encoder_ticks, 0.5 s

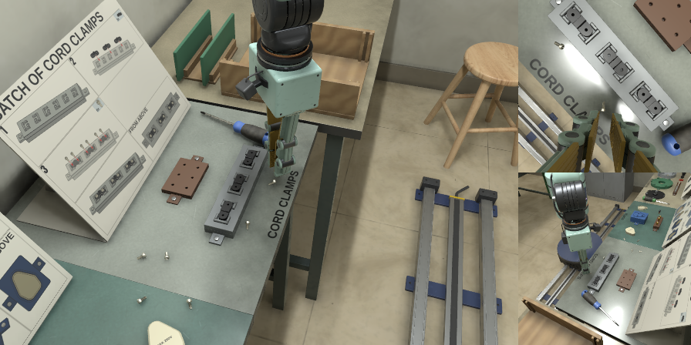R joints 51 50 96 0 34 -91, 557 -643 57, 0 -1 -100, 65 -76 1, 18. Torso joints 145. Camera 394 28 726, 21 -67 -71, -96 -29 0
2623,2616,3137,2046,2434,1015,18,145

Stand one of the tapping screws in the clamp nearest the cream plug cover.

2625,2619,3138,2049,2435,964,18,145
